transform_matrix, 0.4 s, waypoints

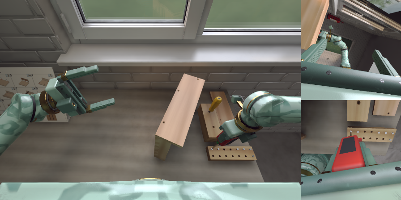R 292 -290 194, 0 0 -100, 26 -97 0, 42. L 360 133 405, 25 -96 12, 14 16 98, 110. Base. Head 0 55. Camera 108 0 704, 57 0 -82, 0 -100 0
right matrix: 0.966 0.258 -0.002 0.292 0.258 -0.966 0.001 -0.290 -0.002 -0.002 -1.000 0.194; gripper: 0.042
left matrix: 0.957 0.144 0.252 0.360 0.228 0.161 -0.960 0.133 -0.179 0.976 0.121 0.405; gripper: 0.110
base: 0.000 0.000 0.000
head: 0.000 0.960

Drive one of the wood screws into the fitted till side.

right matrix: 0.966 0.258 -0.002 0.292 0.258 -0.966 0.001 -0.289 -0.001 -0.001 -1.000 0.185; gripper: 0.031
head: -0.002 0.960
